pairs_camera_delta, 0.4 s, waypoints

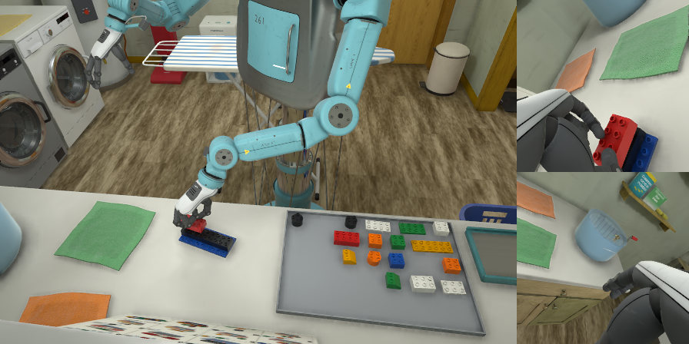R -434 -285 1090, 4 73 68, -73 49 -48, 96, tips 15 -12 123, 21 106 124, 4 106 125. L -165 135 953, 5 73 68, 79 -44 42, 9, tips 19 -30 107, 18 -63 109, 7 -45 63. Base. Camera 794, -5 -73 -68

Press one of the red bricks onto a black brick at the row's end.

R: position x=+0 y=+0 z=+0 | L: position x=-14 y=-2 z=+3 rotation rx=+0.1 ry=+0.7 rz=+0.6 grip=-9 thumb thumb_x=-1 thumb_y=-4 thumb_z=-2 index index_x=+1 index_y=+6 index_z=-3 middle middle_x=+0 middle_y=+0 middle_z=-1 | base forward=+0 left=+0 turn_left=+0.0
